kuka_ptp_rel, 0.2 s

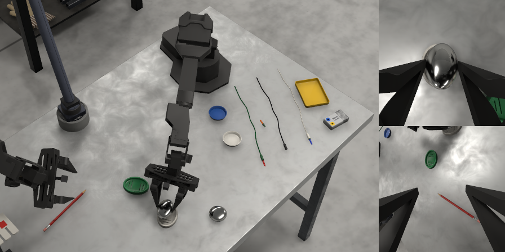R joints 35 -5 111 34 55 155, 331 -167 1031, 3 58 -81, 71 -58 -39, 66. L joints 45 32 83 10 35 161, 461 46 895, 29 -42 -86, -83 -55 -1, 44. Camera 1209 -443 2373, -50 38 -78, 59 81 2

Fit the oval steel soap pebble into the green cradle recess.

L: PTP_REL {A1 -0.97, A2 -1.70, A3 -0.25, A4 6.01, A5 3.65, A6 -12.82}
L: GRIP(39.2)
